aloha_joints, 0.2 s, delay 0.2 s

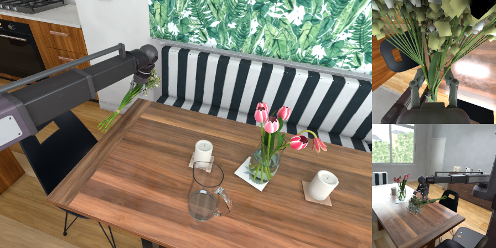R joints -59 167 167 20 -96 163, 401 713 1011, -35 8 -93, 91 -20 -36, 38. Torso joints 694. Camera 641 -122 1540, -1 77 -64, 100 5 6
[-1.030, 0.167, 0.167, 0.347, -1.682, 2.841, 0.55, 0.694]

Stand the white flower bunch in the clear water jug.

[-1.033, 0.166, 0.166, 0.333, -1.675, 2.842, 0.34, 0.742]
